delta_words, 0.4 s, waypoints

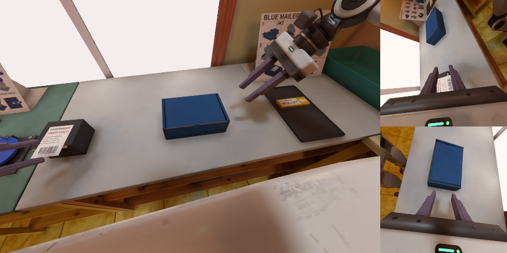R 196 284 356, -51 86 4, -15 -14 98, 50. L -385 290 133, 53 57 63, 9 70 -71, 35. Base. Head -14 54. Camera 430, 0 81 59, 100 0 0

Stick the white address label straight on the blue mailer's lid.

R right 0 tipaway 0 L left 47 down 38 near 9 tipaway 4 cw 2 tipright 2 B500500500 E499500
